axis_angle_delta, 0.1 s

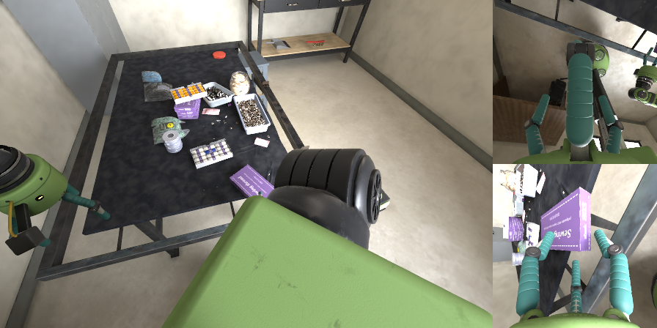R 215 -377 34, 40 -75 -53, -89 -17 -42, 69. L 454 -31 335, 0 0 -100, 0 -100 0, 102. Camera 88 -64 709, 31 -53 -79, -86 -51 0

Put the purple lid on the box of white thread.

right position: 0.7 -1.4 -1.8; rotation: -0.86 -0.51 0.00 0.5; gripper: 6.6
left position: 0.0 0.0 0.0
